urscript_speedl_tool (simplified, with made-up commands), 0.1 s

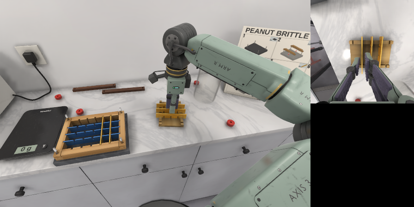R 63 381 392, 0 100 0, 5 0 100, 13. Base. Head 9 43. Camera 449, 0 68 73, 100 0 0

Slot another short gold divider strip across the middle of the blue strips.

speedl(in_tool([0.005, -0.001, 0.062, 0.00, 0.00, 0.00]), a=5)
rq_move(227)
set_base([0.000, 0.000, 0.00])
set_head([0.00, 0.00])
